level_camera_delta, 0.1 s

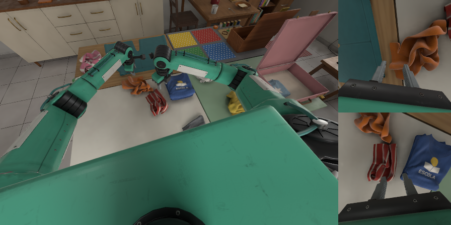R -39 515 460, -6 99 16, 68 -8 73, 41. L -247 564 632, -4 94 35, -4 35 -94, 43. Base. Head -18 62. Camera 1497, 0 88 47, 100 0 0

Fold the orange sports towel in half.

R500500500500500500500 L499512510499492489505 B500500500
